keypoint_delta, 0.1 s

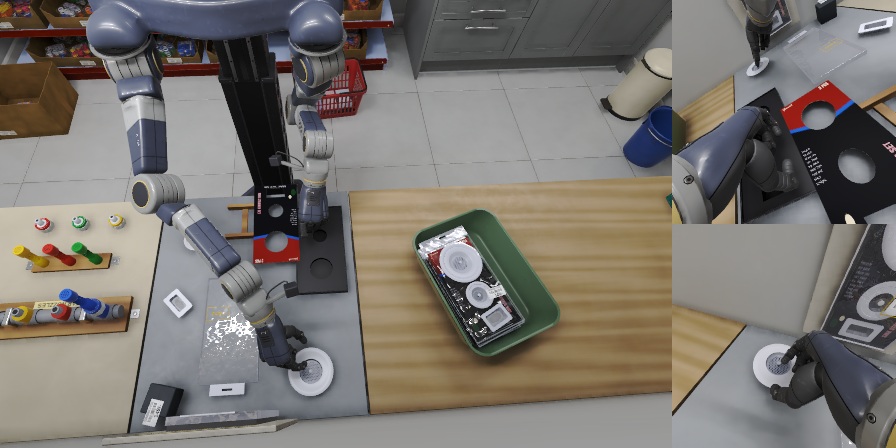R -61 897 120, 51 86 -2, 4 -5 -100, 22, tips 15 21 124, 15 73 125, 6 43 74, -10 40 66, -22 39 60. L -75 911 462, -17 98 -1, -6 0 100, 24, tips 16 -19 107, 16 -74 108, 6 -44 74, -10 -40 66, -21 -39 60. Base. Camera 951, 2 89 45, 100 -2 0

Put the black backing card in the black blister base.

R500500500t500500500i499500500m499500499r499500500l500500500 L495500501500499504501499495t500501500i500498500m500500500r500500500l500500500 B500500500
